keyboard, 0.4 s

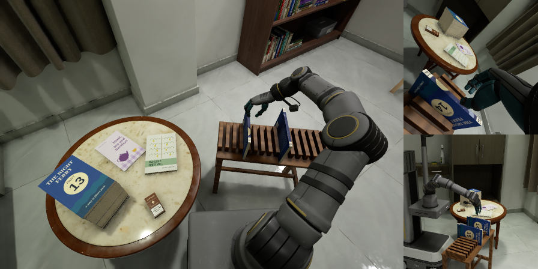R 209 573 530, -10 99 2, -99 -11 13, 18, tips 13 24 105, 20 55 106, 6 55 105. Base. Camera 1231, 0 80 60, 100 0 0

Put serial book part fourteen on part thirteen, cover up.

> a8 f34 w3 q1
